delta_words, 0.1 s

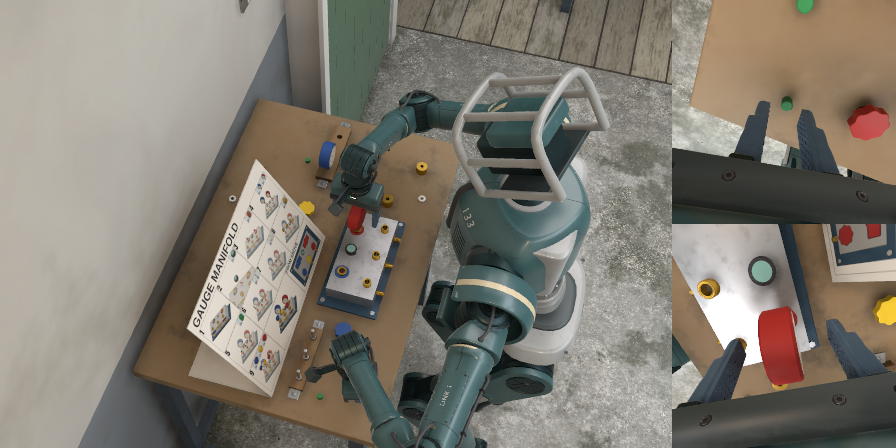R 26 1680 1083, 0 100 -1, -93 0 36, 80. L 30 1747 686, 12 99 -1, 4 0 100, 28. Base. Camera 1784, -1 85 53, 100 1 0

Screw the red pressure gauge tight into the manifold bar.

R right 0 ccw 19 B500500500
